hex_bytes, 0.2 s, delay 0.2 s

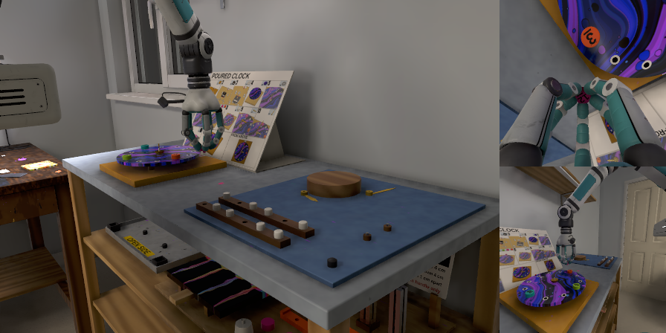R -133 210 1101, 0 100 -1, 79 0 62, 19, tips 0 -16 146, 16 -5 146, 11 14 146, -10 14 146, -16 -5 146. Base. Camera 295, -1 24 97, 100 4 0

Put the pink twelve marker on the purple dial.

A8B89D7F07FD8007E7F95800800800800800800800800800800800800800800800800800800
